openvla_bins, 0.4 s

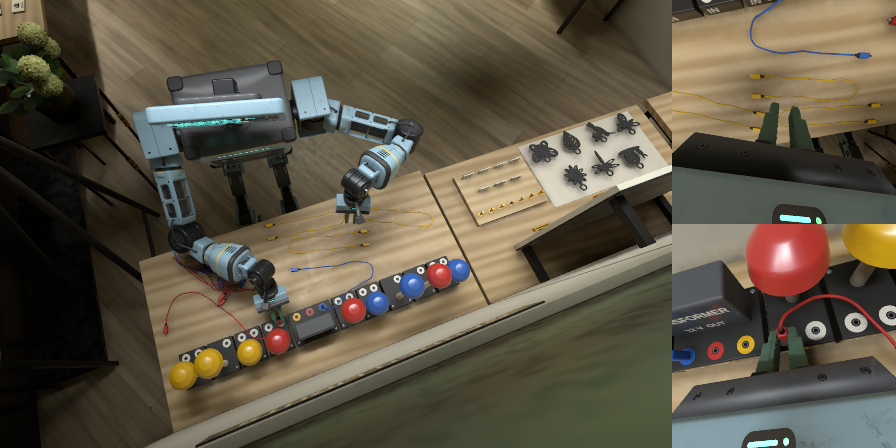R -201 341 1310, 21 86 46, -93 32 -17, 13. L 51 -15 1294, -5 52 85, -100 -5 -2, 16. Base. Camera 2208, 5 -35 -94

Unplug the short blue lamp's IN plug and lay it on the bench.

129 127 122 126 128 128 0 124 131 126 132 126 122 82 128 128 128
